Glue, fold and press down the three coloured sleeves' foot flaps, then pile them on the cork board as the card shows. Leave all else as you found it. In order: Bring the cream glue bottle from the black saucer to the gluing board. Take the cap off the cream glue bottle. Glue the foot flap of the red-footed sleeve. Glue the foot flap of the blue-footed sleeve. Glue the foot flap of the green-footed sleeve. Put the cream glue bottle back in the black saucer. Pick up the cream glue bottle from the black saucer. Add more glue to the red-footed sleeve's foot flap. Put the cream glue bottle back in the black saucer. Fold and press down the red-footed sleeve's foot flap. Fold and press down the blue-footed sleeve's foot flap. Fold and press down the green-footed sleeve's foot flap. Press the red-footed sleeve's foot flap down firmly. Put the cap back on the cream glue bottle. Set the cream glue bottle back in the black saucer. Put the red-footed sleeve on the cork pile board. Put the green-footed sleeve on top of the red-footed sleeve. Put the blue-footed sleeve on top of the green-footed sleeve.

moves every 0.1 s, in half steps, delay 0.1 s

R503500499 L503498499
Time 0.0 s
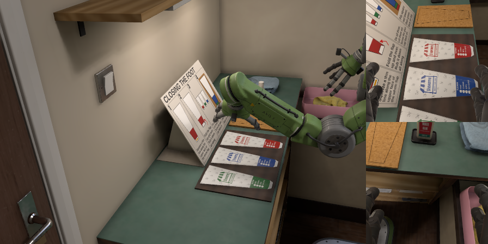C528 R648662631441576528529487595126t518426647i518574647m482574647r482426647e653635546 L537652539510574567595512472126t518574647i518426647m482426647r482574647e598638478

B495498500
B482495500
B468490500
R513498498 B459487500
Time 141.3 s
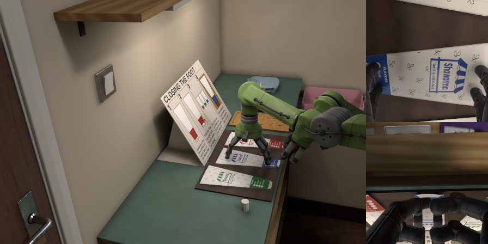C528 R583689531453586517466500406000t500500647i518511608m482511608r482489609e680672532 L548695544499600500406499534126t518574646i518426647m482426646r482574647e599635485

R533492486
L504508497
L510508494
L522508489m500504502
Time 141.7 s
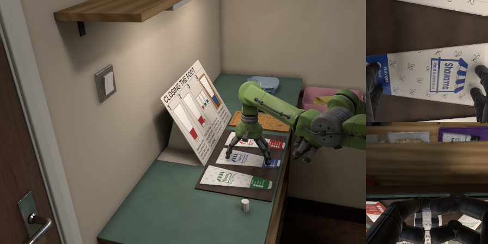C528 R588688529453586517466500406000t500500647i518511608m482511608r482489609e683672533 L548695544499600500406499535126t518574646i518427647m482427647r482574647e599635485

L530508487
L535508485i500499500m500500501
L535510485m500498500
L533510486i500498499m500497499
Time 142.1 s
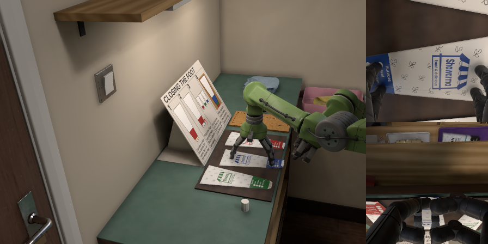C528 R587688529453587517466500406000t500500647i518511608m482511608r482489609e683672533 L554694542499600501406499534126t518574646i518428648m482430649r482574647e604639481

L527510488
L519510490i500498499m500497498
Lm500497498
L507504495499500502500m500497499
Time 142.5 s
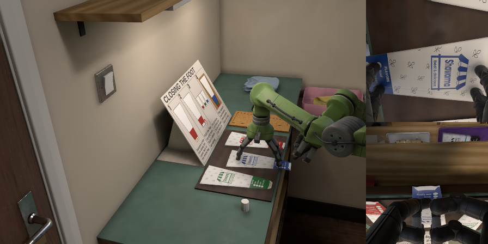C528 R587688529453587517466500406000t500500647i518511608m482511608r482489609e682672533 L558695540499600501406499534126t518574646i518426646m482428647r482574647e606640479

L505484496500500500500m500497499
L501458498498500499500
L493428501m500501500
L486414504
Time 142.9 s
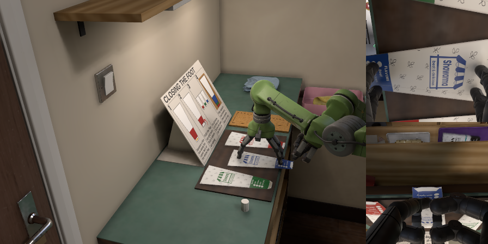C528 R587688529453587517466500406000t500500647i518511608m482511608r482489609e682672533 L558689540500600500406500534126t518574646i518426646m482425646r482574647e605636480

L490444501
L496480498
hold
hold
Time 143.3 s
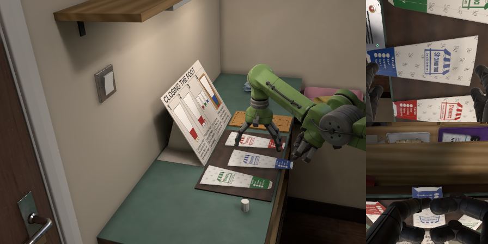C528 R587688529453587517466500406000t500500647i518511608m482511608r482489609e683672533 L556679540500600500406500534126t518574646i518426646m482426646r482574647e604632482

B500501500
B500509500
B500523500
L499498493 B501538500
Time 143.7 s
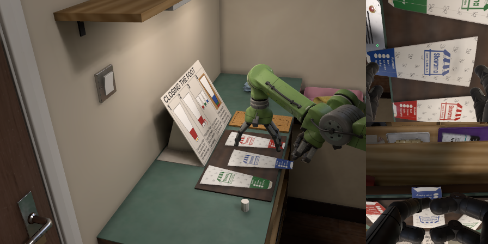C528 R587688528453587517466500406000t500500647i518511608m482511608r482489609e681672528 L556679539500600499406500534126t518574646i518426646m482426646r482574647e602632477

L498498487503500499500 B501548501
B501552501
B501548500
L504498505 B501538500
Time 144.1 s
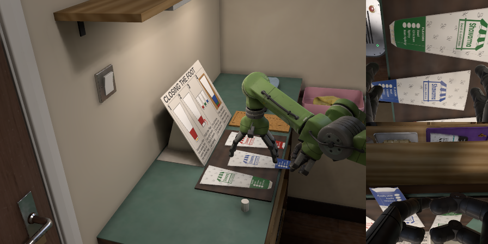C528 R578688506453587518466501406000t500500647i518511608m482511608r482489609e673672508 L547679517500600501406500534126t518574646i518426646m482426646r482574647e594632457

B500524500
hold
hold
hold
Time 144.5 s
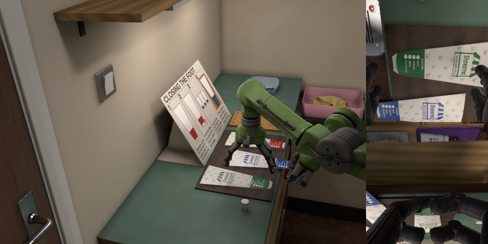C528 R576688498453587518466501406000t500500647i518511608m482511608r482489609e671672503 L544679510500600500406500534126t518574646i518426646m482426646r482574647e592632452

hold
hold
hold
hold
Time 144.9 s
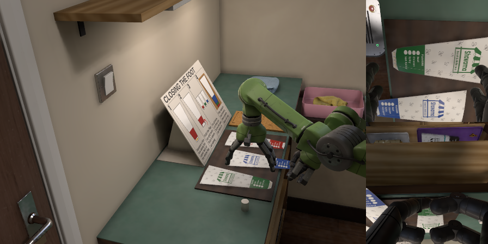C528 R576688499453587517466500406000t500500647i518511608m482511608r482489609e671672503 L545679511500600500406500534126t518574646i518426646m482426646r482574647e592632452

hold
hold
R497516501 L492528502
R491532500 L480558503
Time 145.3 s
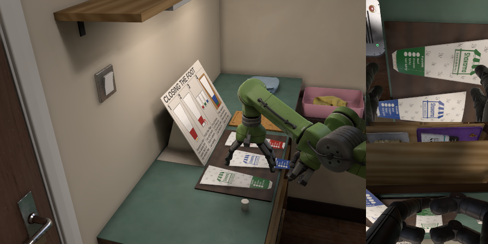C528 R576689499453586517466500406000t500500647i518511608m482511608r482489609e671672503 L544680511500600500406500534126t518574646i518426646m482426646r482574647e592633452

R488538500 L477564504501498503500
R487538502 L483556502
R486534504 L491542500
R485528506 L499526497503500504500
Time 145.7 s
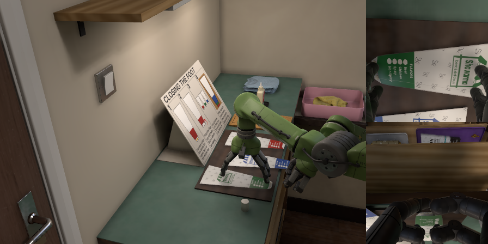C528 R572698500453587517466500406000t500500647i518511608m482511608r482489609e672672503 L540694512500600500406500533126t518574646i518426646m482426646r482574647e590637453

R490516501 L509512496
R498504499 L517506493
L520506493
L518506492500502500500i500501501
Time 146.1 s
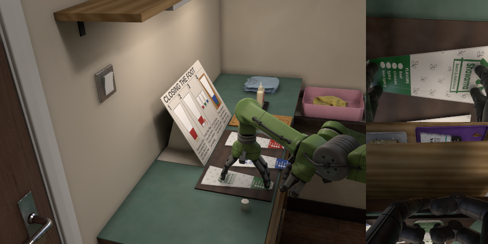C528 R571700500453587517466500406000t500500647i518511608m482511608r482489609e672673502 L542695511499600500406499533126t518574646i518425646m482426646r482574647e592639451

L518506492
L518506492
R501500498 L514506492501500503500m500499501
L507506495
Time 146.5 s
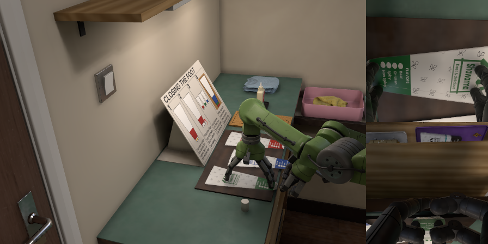C528 R571700501453587517466500406000t500500647i518511608m482511608r482489609e672673502 L545695510499600500406499534126t518574646i518426647m482426646r482574647e594641450

hold
hold
hold
R496496500 Lm500501500
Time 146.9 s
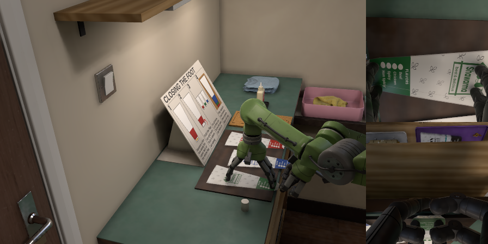C528 R571700500453587517466500406000t500500647i518511608m482511608r482489609e672673502 L545695510499600501406499534126t518574646i518425647m482425647r482574647e594641450

R491492500 Li500502500
R491490500
R494490499 Lm500501500
R496490500
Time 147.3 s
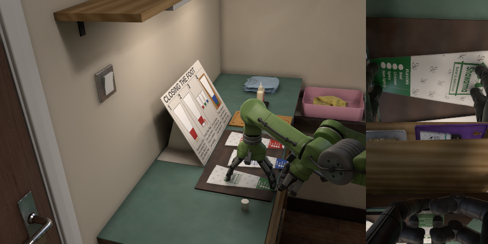C528 R569699501453587517466500406000t500500647i518511608m482511608r482489609e669673502 L545695510499600501406499534126t518574646i518426646m482425647r482574647e594641450

R496488500
R495486502
R495486502
R496488503 Li500502501
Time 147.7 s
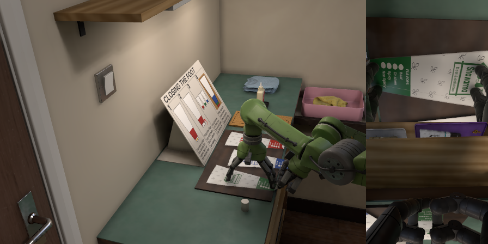C528 R568696501453586517466500406000t500500647i518511608m482511608r482489609e667673501 L545695510499600501406499534126t518574646i518426646m482425646r482574647e594641450

R495488502 Lm500502500
R493488501
R493490501500500500500 L501504498499500502500
L501500498497500494500m500502501
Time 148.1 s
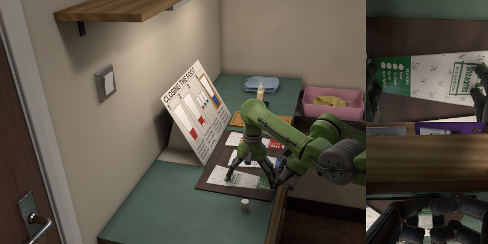C528 R566694501453587517466500406000t500500647i518511608m482511608r482489609e665673501 L545695510500600500406500534126t518574646i518426646m482426646r482574646e594640450

L498494499495500484500
L497490501494500478500i500500501m500500501
R500500500 L498490499492500477500t500500501i500499500m500499500
R497500501 L499494497494500485500
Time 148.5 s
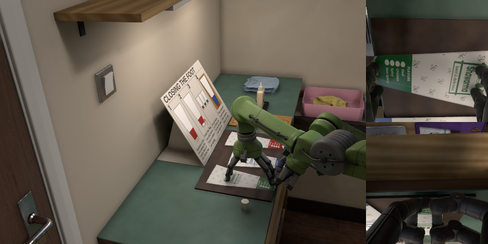C528 R566694502453587517466500406000t500500647i518511608m482511608r482489609e664673501 L545693510513599496407514534126t518574646i518426647m482426647r482574646e587633455

R497500501
R497500501
R496500500
R495500502
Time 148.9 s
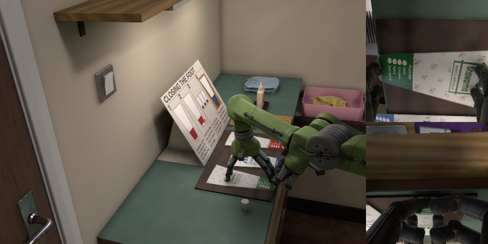C528 R565694502453587517466500406000t500500647i518511608m482511608r482489609e664673501 L545692510514599495407515533126t518574647i518426647m482426647r482574646e586632455

R495502502
R496502500
R497502501
R498504499r500500499
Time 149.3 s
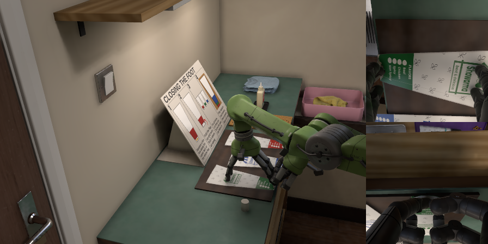C528 R564695503453587517466500406000t500500647i518511608m482511608r482489609e663673501 L545692510514599495407515533126t518574647i518426647m482427647r482574646e586632455

R498504499 Lt500500499
Lm500498499
Rt501500500r500501500 Lm500497499
hold
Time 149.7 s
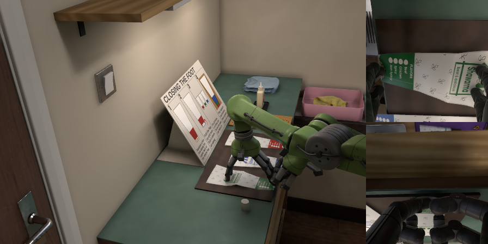C528 R564695503453586517466500406000t500501646i518511608m482511608r482489608e663673501 L545692510514599495407515534126t518574646i518427647m482427647r482574646e586632455

Rt501499500
L501502498t500499501m500497499
R501504498 L488500505502504508500i500499499m500496498
Rr500500501 L476500510506506519500
Rt501499501 L473502512507504520500m500499500
L474508511506502515500m500501501
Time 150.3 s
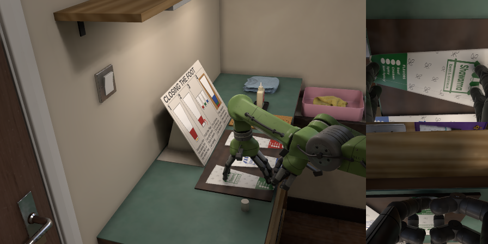C528 R564695503453586517466500406000t500500646i518511608m482511608r482489608e663673501 L540693512504600498407504537126t518573647i518426646m482424646r482574647e587634455

L483514507506500510500m500502501
R501502498 L495514502505500507500
R504494497t501499502 L501510498
R505486496 Li500501501
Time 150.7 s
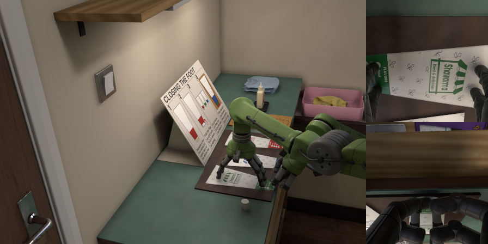C528 R564695503453586517466500406000t500500646i518511608m482511608r482489608e663673501 L537695514499600501407499537126t518574647i518425646m482424646r482574647e588636454

R501486489 Lm500502501
R497494485t500500499
R494500490t499501499 Lt500501500m500503501
R494506499 Li500502501
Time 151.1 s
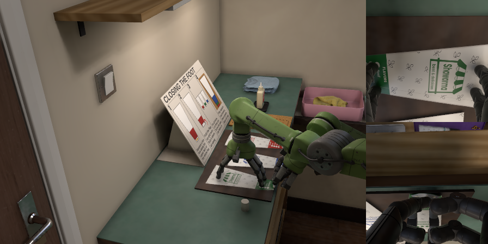C528 R564693500453587517466500406000t501500647i518511608m482511608r482489608e661673500 L537695514500600501407499537126t518573647i518425646m482424646r482574647e588636455

R497512501 Lm500504501
R500512500
R501508498 Li500502501
hold
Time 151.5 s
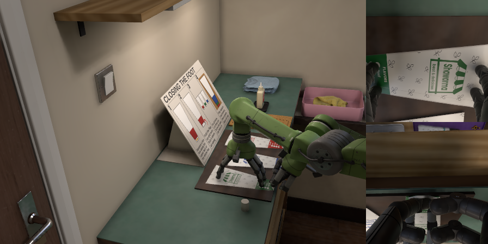C528 R563695501453586517466500406000t499501646i518511608m482511608r482489608e662673501 L537695514499600500407499537126t518574647i518426646m482425646r482574647e588636455

Rt501499500 Li500502501m500504502
R501502498
R501492489
R502484483t501499501 Lt500499500
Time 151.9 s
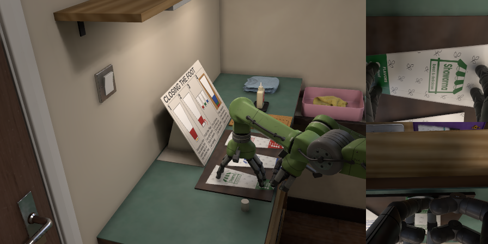C528 R563694500453587517466500406000t500500646i518511608m482511608r482489608e662673500 L537695514500600500407500537126t518574647i518425646m482425646r482574647e587636455

R499490490
R494502499 Li500503501
R496510500t500501500
R500512500
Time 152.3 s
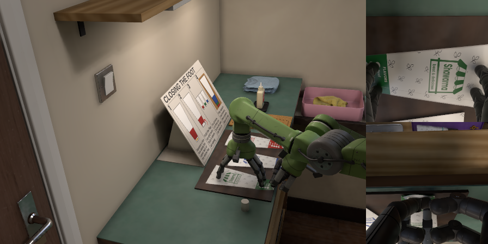C528 R562695499453587517466500406000t501500647i518511608m482511608r482489608e660673500 L537695514500600501407500537126t518574647i518426646m482425646r482574647e588636455

hold
R501504498 Lm500505502
hold
R501502498 L501506498
R504494497
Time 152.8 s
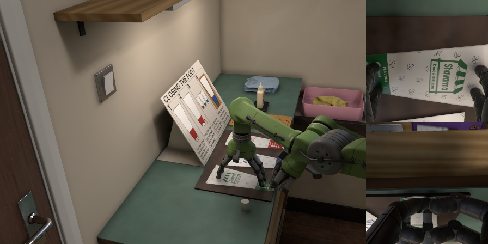C528 R563695499453586517466500406000t500500647i518511608m482511608r482489608e661673500 L537695514500600501407500537126t518574647i518426646m482426647r482574647e587636455

R507486499
R513486518t500499500
R518494535 Lt500501500
R510502528 Li500503502
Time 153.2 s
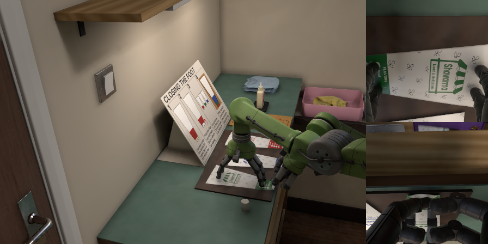C528 R565693504453587517466500406000t500500647i518511608m482511608r482489608e663673501 L537695514500600501407500537126t518574647i518426646m482426647r482574647e588636455

R498506512
R496510503t500501500
R498512499
R501508498 Lt500499500
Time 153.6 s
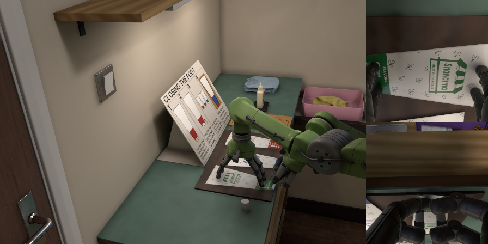C528 R565695505453587517466500406000t500500647i518511608m482511608r482489608e664673501 L537695514500600500407500537126t518575647i518426647m482426647r482574647e587636455

hold
Li500503501
R501502498
R507494504 Li500503500
R511484508
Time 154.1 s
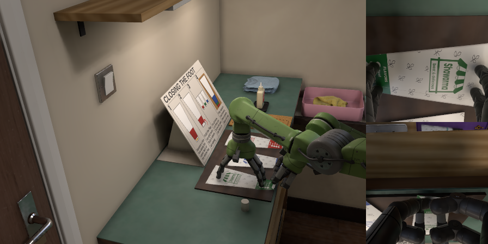C528 R565695505453587517466500406000t500501647i518511608m482511608r482489608e664673501 L537695514500600500407500537126t518574647i518426647m482426647r482574647e587636455

R505488507
R496502503
R495512502
R500514500
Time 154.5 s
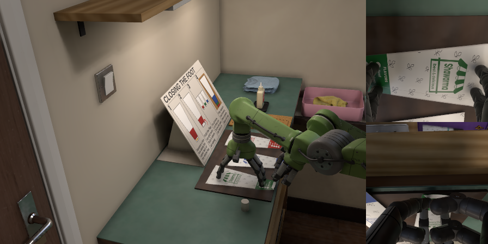C528 R565694506453587517466500406000t500501647i518511608m482511608r482489608e664673501 L537695514500600501407500537126t518574647i518426646m482426647r482574647e587636455

Li500503502
hold
Rt501499501
R501502498
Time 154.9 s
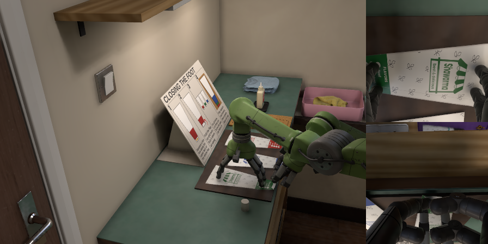C528 R565695506453586517466500406000t500501646i518511608m482511608r482489608e665673501 L537695514500600501407500537126t518574647i518426647m482426647r482574647e587636455

R501494498 Lm500505501
R501486498
R498484495t501499500
R497488489
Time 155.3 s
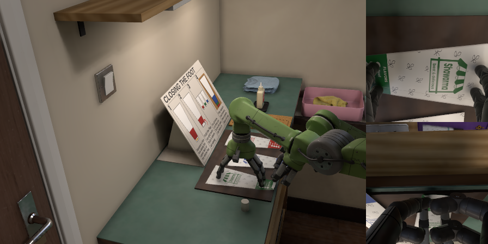C528 R565693506453587517466500406000t501500647i518511608m482511608r482489608e664673501 L537695514500600500407500537126t518574647i518426647m482427646r482574647e587636455

R496490486t499500500 Li500504501m500503501
R496490486t499500500
R498494492 Lm500503502
hold
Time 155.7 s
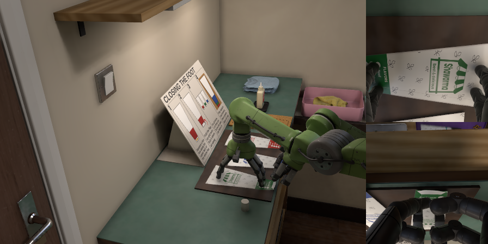C528 R564691504453587517466500406000t500500647i518511608m482511608r482489608e662672500 L537695514500600500407500537126t518574647i518426646m482427646r482574647e588636455

hold
Lm500502501
hold
R500500500
hold
Li500504502
Lm500501501
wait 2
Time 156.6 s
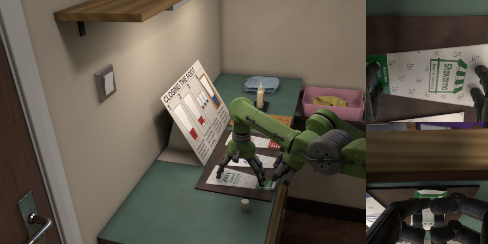C528 R564691504453587517466500406000t500500647i518511608m482511608r482489608e662673500 L537695514500600501407500537126t518574647i518426647m482427647r482574647e587636455

Lm500501500
R513496493 L502506496500500504500
R534492480
R551488473 Lm500501500
R556484473
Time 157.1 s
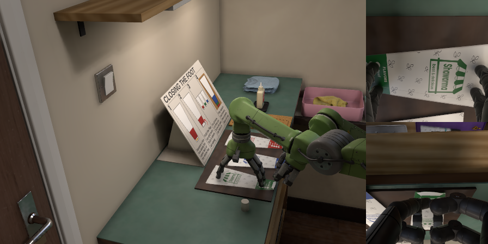C528 R571690500453586517466500406000t500500647i518511608m482511608r482489608e667672502 L537695514500600500407499537126t518574647i518426647m482426647r482574647e588636455

R542488482 L502508496501500503500
R518494492
R504500497 L507508495
L517506489501498503500
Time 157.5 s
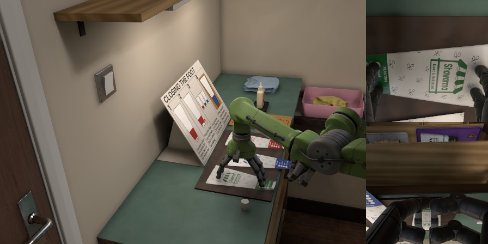C528 R576688498453586517466500406000t500500647i518511608m482511608r482489608e671672503 L537695513500600500407499537126t518574647i518427647m482427647r482574647e588636455

L527508485501496503500m500499500
L530508482
L533508482501496503500
R501498498 L532510483i500499500
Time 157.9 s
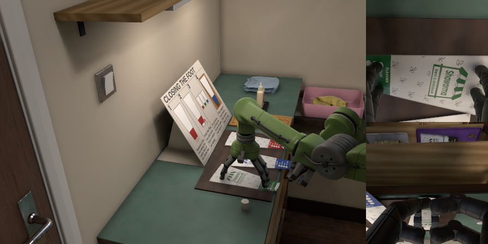C528 R576688498453587517466500406000t500500647i518511608m482511608r482489608e671672503 L542695511499600500406499535126t518574647i518430648m482426647r482574647e592640451

L528510486499496502500i500498499
L521510486i500497499
L515510490502498501500i500496499
Li500496499
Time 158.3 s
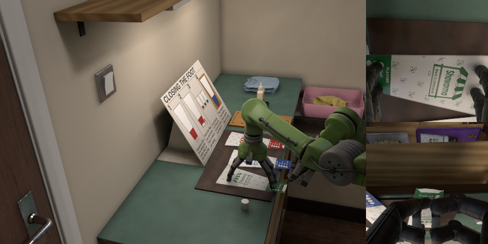C528 R576688498453587517466500406000t500500647i518511608m482511608r482489608e671672503 L546695509499600500405499533126t518574647i518429647m482426647r482574647e595642449

L505496496
L504472497500500500500i500498499
L497442501500502500500
L488416505i500500499
